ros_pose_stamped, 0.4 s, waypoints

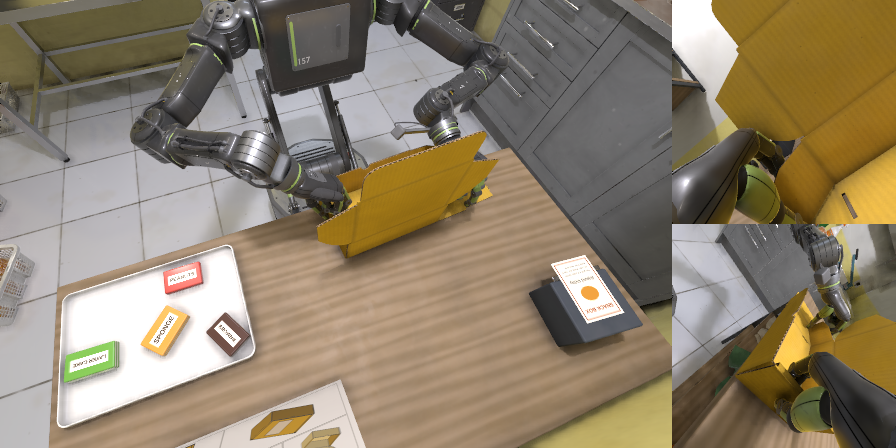R 533 -140 866, 33 0 -95, -4 100 -2, 3, tips 16 46 122, 23 65 124, 6 65 122, -10 43 56, -22 42 51. L 605 151 871, 62 1 -79, -79 -2 -62, 38, tips 14 8 124, 19 -35 106, 4 -55 125, -10 -40 66, -21 -39 60. Base. Camera 840 -238 1447, -43 17 -89, 35 94 1
right_pose: {position: {x: 0.5332, y: -0.1403, z: 0.8661}, orientation: {x: -0.022, y: 0.986, z: -0.005, w: 0.165}}
right_gripper: {position: 0.0034}
right_thumb: {thumb_x: 0.0160, thumb_y: 0.0465, thumb_z: 0.1218}
right_index: {index_x: 0.0232, index_y: 0.0646, index_z: 0.1245}
right_middle: {middle_x: 0.0063, middle_y: 0.0652, middle_z: 0.1224}
right_ring: {ring_x: -0.0097, ring_y: 0.0434, ring_z: 0.0556}
right_little: {little_x: -0.0222, little_y: 0.0423, little_z: 0.0505}
left_pose: {position: {x: 0.6045, y: 0.1508, z: 0.8705}, orientation: {x: -0.676, y: 0.661, z: -0.229, w: 0.234}}
left_gripper: {position: 0.0378}
left_thumb: {thumb_x: 0.0136, thumb_y: 0.0080, thumb_z: 0.1241}
left_index: {index_x: 0.0185, index_y: -0.0348, index_z: 0.1058}
left_middle: {middle_x: 0.0042, middle_y: -0.0547, middle_z: 0.1248}
left_ring: {ring_x: -0.0098, ring_y: -0.0398, ring_z: 0.0663}
left_little: {little_x: -0.0212, little_y: -0.0391, little_z: 0.0599}
base: {forward: 0.0000, left: 0.0000, turn_left: 0.000}

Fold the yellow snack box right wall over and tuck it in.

right_pose: {position: {x: 0.5346, y: -0.1395, z: 0.8566}, orientation: {x: -0.024, y: 0.987, z: -0.012, w: 0.160}}
right_gripper: {position: 0.0008}
right_thumb: {thumb_x: 0.0196, thumb_y: 0.0767, thumb_z: 0.1032}
right_index: {index_x: 0.0211, index_y: 0.0477, index_z: 0.1187}
right_middle: {middle_x: 0.0053, middle_y: 0.0562, middle_z: 0.1195}
right_ring: {ring_x: -0.0099, ring_y: 0.0435, ring_z: 0.0560}
right_little: {little_x: -0.0219, little_y: 0.0423, little_z: 0.0505}
left_pose: {position: {x: 0.6080, y: 0.1522, z: 0.8545}, orientation: {x: -0.674, y: 0.658, z: -0.233, w: 0.242}}
left_gripper: {position: 0.0493}
left_thumb: {thumb_x: 0.0136, thumb_y: 0.0089, thumb_z: 0.1241}
left_index: {index_x: 0.0217, index_y: -0.0473, index_z: 0.1158}
left_middle: {middle_x: 0.0042, middle_y: -0.0654, middle_z: 0.1248}
left_ring: {ring_x: -0.0097, ring_y: -0.0400, ring_z: 0.0671}
left_little: {little_x: -0.0209, little_y: -0.0391, little_z: 0.0597}
base: {forward: 0.0000, left: -0.0001, turn_left: 0.000}
